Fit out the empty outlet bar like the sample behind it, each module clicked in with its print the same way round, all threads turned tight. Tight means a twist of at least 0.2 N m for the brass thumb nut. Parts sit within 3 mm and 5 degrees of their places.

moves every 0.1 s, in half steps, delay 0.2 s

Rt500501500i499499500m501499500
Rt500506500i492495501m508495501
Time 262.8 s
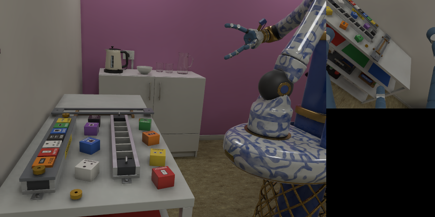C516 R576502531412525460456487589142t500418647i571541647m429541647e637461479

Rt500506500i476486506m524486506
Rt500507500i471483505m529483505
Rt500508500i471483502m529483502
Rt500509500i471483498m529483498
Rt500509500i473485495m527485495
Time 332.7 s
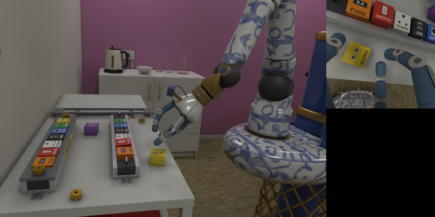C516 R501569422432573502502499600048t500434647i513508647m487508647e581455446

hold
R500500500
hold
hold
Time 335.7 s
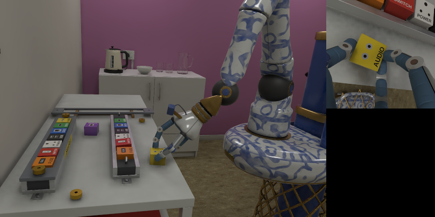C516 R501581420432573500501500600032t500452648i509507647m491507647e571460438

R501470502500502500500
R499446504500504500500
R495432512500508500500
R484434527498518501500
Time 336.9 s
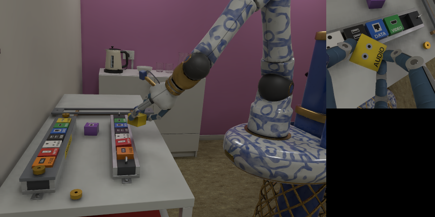C516 R484563450444571543564505577032t500452647i509507647m491507647e574458443

R439502597504568507500
R452506581503556505500
R464512559503540503500
R479516537501524504500
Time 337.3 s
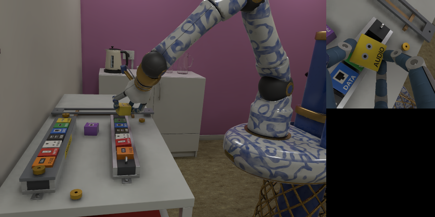C516 R471563472469568567593507535032t500452647i509507647m491507647e556468438

R490518517501512502500
R497512505
hold
R500500500501498502500
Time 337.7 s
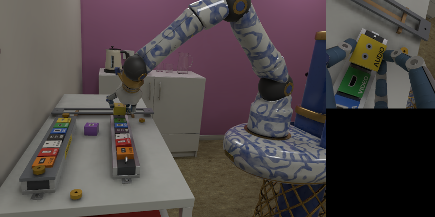C516 R467567479480567571598508520032t500452647i509507647m491507647e546475438

hold
hold
R500510500503502497500
R500520500505504495500
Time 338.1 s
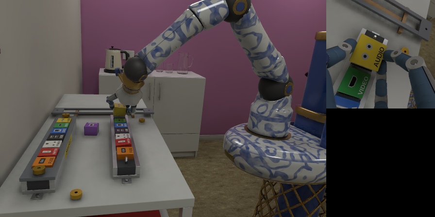C516 R467567479479567571597509521032t500452647i509507647m491507647e546475438

R499524498503504497500
R499520498
R500512500
R500508500
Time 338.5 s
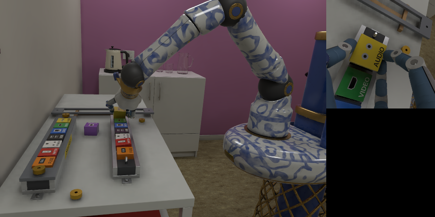C516 R467571478482566573598507519032t500452647i509507647m491507647e543478436

R504504499
R507502496499500498500
R505502497497500495500
R500504500494500491500
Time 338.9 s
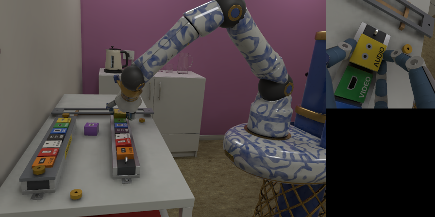C516 R468572478482566573598507519032t500452647i509507647m491507647e543479436

R497506503491500488500
R495508503492500488500
R496508501494500491500
R496508499497500495500
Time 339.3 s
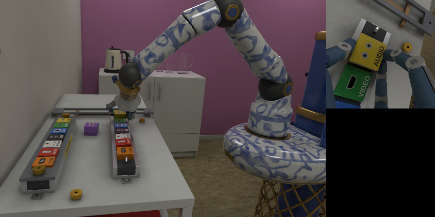C516 R468573479486570570598501518031t500451647i510506647m492506647e541479438

hold
hold
hold
Rt500491500i503502500m497501500
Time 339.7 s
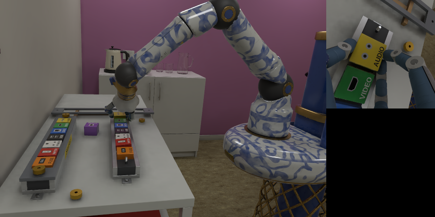C516 R467575479489572569598498518031t500451647i510506647m491507647e540480440

hold
Rt500491500m497501500
Rt500491499m497501500
Rt500492499i500499500
Ri499499500m498501500
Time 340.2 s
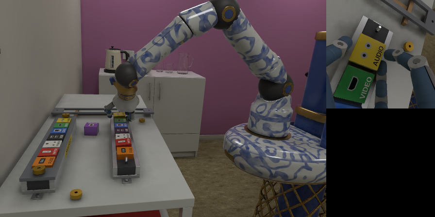C516 R467575478489572569598498518041t500443647i512508647m489508647e540480440

Rt500497500m499500500
Rt500498500
Rt500498500m501499500
Rm502499500
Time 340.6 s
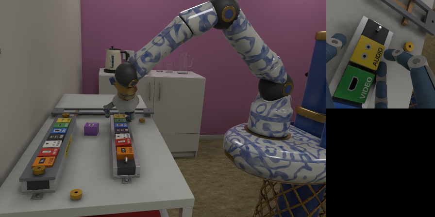C516 R467575478489572569598498518047t500435647i512507647m487509647e540480440

Rm502498500
Rm501499500
hold
R502498501
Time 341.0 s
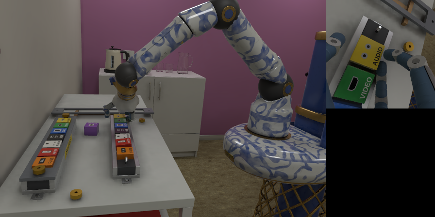C516 R467575478489572569598498518047t500433647i511507647m488508647e540480440

R505496503m499500500
R507492502
R500482500i501500500
R494468500t500501500m499500500
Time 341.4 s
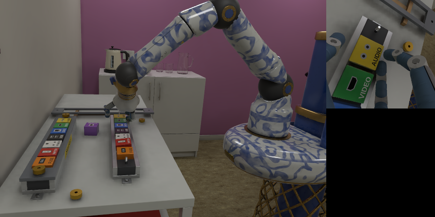C516 R467574479489572569598498518047t500433647i511507647m489508647e540480440

R496450499499500498500
R500442500
R500450500i501500499
R500468500
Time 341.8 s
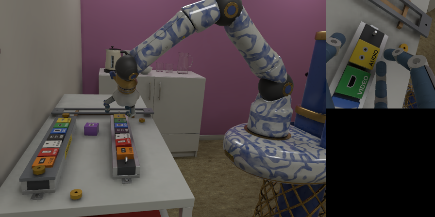C516 R467568479489572569598498518047t500434647i512507647m488508647e542477442

R500486500
R500494500
hold
hold
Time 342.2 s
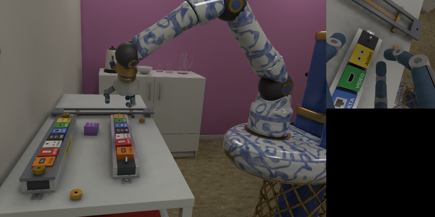C516 R467560479489572569598497518048t500434647i513507646m487508647e545474443

B501500500
B507500500
B517499500
B527498500
B533498500
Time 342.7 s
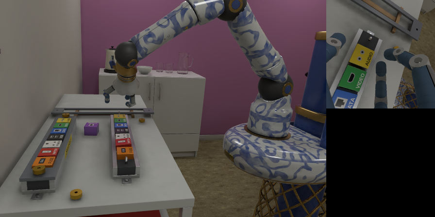C516 R466560479489572569598497518048t500434647i513507646m487508647e544474443

R500500500 B534498500
B529499500
B522499500
B512499500
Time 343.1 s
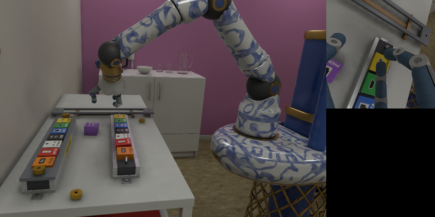C516 R454560476489572569598497518048t500434647i513507646m487508647e531474440

hold
hold
hold
hold
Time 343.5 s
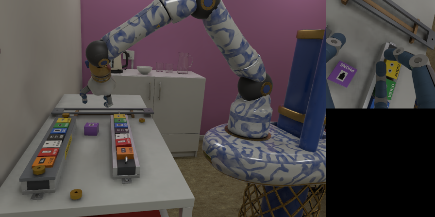C516 R448560475489572569598497518048t500434647i513507646m487508647e525474439

hold
R502500499
R506500492500498500500
R513500480500496500500
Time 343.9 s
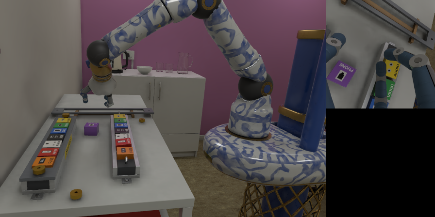C516 R448560475489572569598497518048t500434647i513507646m487508647e526474439

R529502461500490500500
R543504443498486501500
R556504425498482501500
R565506412498478501500
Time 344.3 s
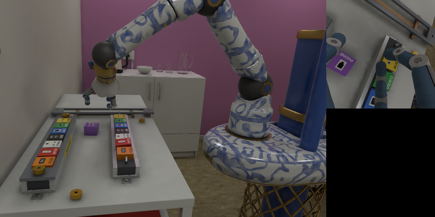C516 R452561469486572568597497523048t500434647i513507646m487508647e529472438

R569508403498476501500
R573508402498476501500
R571508402498478499500
R571506402498478499500
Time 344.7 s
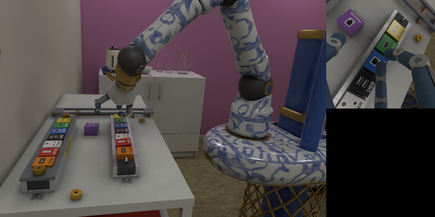C516 R466562450474573564592499539048t500434647i513507646m487508647e540465434

R571508402498476499500
R570512407498476499500
R559522420498482499500
R548530433498486499500e516506469
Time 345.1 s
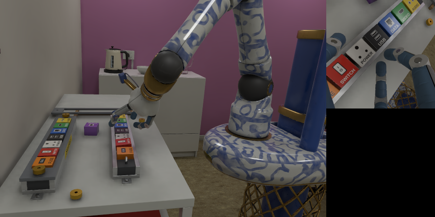C516 R481564429463574557584500555048t500434647i513507646m487508647e550462432

R531526454498490499500
R521516471500492500500
hold
R503502497
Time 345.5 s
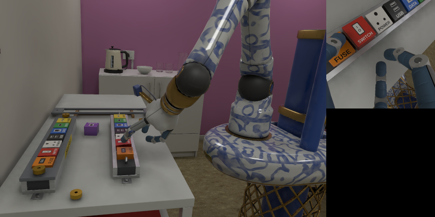C516 R490569417458574552578500563048t500434647i513507646m487508647e554462426

hold
hold
R499506498498500499500
R501514498
R502524499
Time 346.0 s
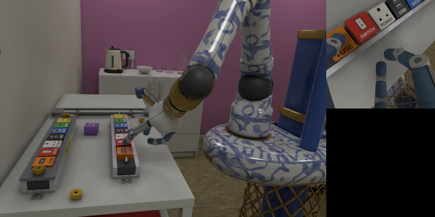C516 R491570416457574552577500564048t500434647i513507646m487508647e554463425

R502528501
R502528501
R503530503
R501528502t500502501
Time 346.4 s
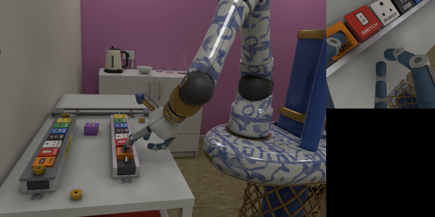C516 R492574415457574551577501563049t500433646i513507646m487508647e553464424

Rt500504502
Rt500504502
hold
R498516499t500504502
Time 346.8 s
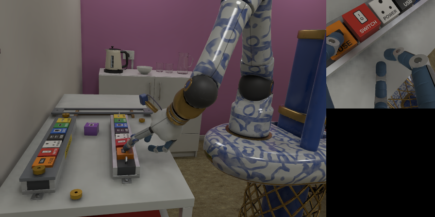C516 R492575416454574549578507563049t500432646i513507646m487508647e554464423

R498498499
R497478503t500504502
R496462516508500490500
R494458531
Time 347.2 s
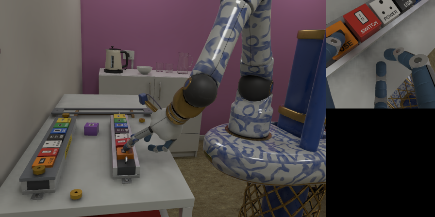C516 R492574416455575549577505563048t500434647i513507646m487508647e554464424

R489478551
R483498560
R489518542
R495528518
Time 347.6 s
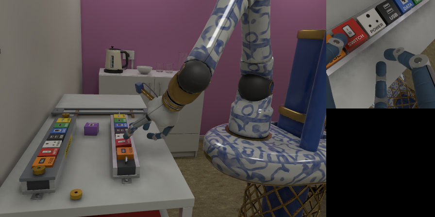C516 R490568423458575551578501563047t500436648i513507646m487508647e555460430

R500530506
R501526502
R502526501
R504530501
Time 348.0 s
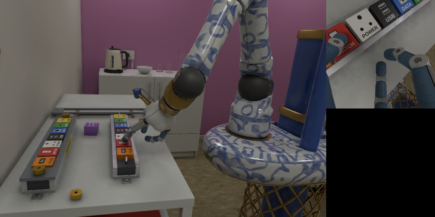C516 R489573428458574552578501563047t500436648i513507646m487508647e553461429

R502528501
hold
hold
hold
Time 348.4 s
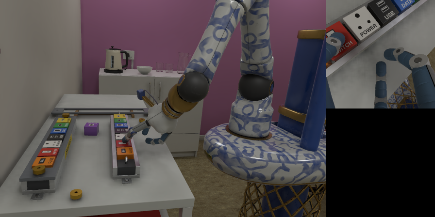C516 R489575428454574550578507562049t500433647i513507646m487508647e553462428

R498500499t500502501
R496482501
R495474514
R493478529
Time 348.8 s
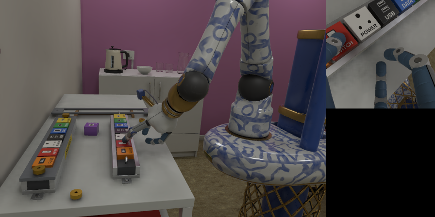C516 R489574428455574550578505562048t500434648i513507646m487508647e554461429

R488492549
R483506560
R490518546
R497526519
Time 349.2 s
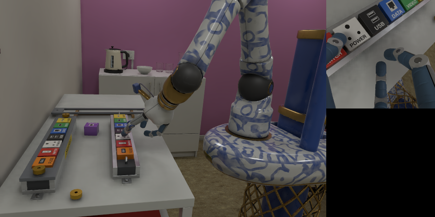C516 R487571435458575551578501563047t500435648i513507646m487508647e554459433

R501528504
R503530503
R502528501t500501500
R500526500
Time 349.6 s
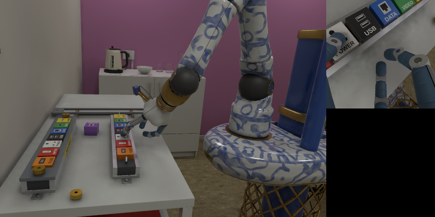C516 R486574440456574551578504562049t500433647i513507646m487508647e552460433

Rt500503501
hold
R498516499
R498500499t500502501
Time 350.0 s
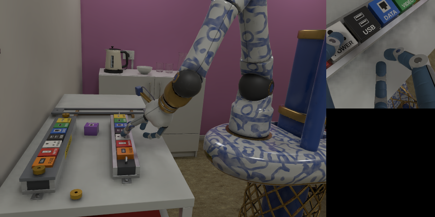C516 R487575440454574549578507562050t500431647i513507646m487508647e553460433

R498482501
R495474514
R494478531
R489494553
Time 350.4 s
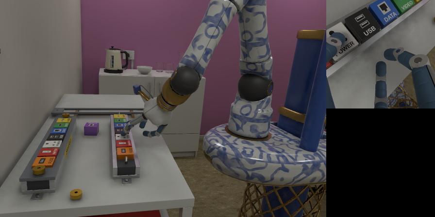C516 R486573440456574550578503563048t500433647i513507646m487508647e554459434

R488506561
R492516546
R499526521
R502530506
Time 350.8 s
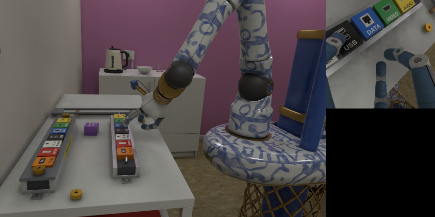C516 R484572451458575551578501563048t500433647i513507646m487508647e554458439

R503532503
hold
R498524499
R498522499
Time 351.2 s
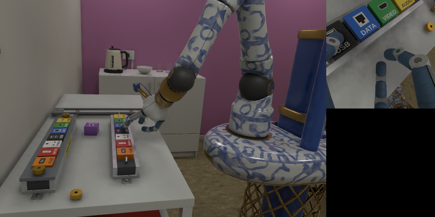C516 R485575453455574550578505562050t500431646i513507646m487508647e552458438

Rt500502501
R498518501
R498500501t500501500
R497482503
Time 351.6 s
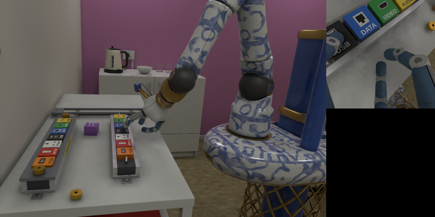C516 R484575453454574549578507562050t500431646i513507646m487508647e552459438

R495474514t500501500
R493478529
R488492549
R485506560
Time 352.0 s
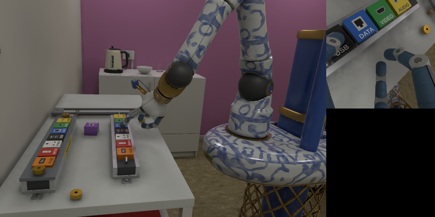C516 R484571454457575551578502563049t500432647i513507646m487508647e554457440

R492518546
R497526519
R501528504e482514478
R503530503e481514476
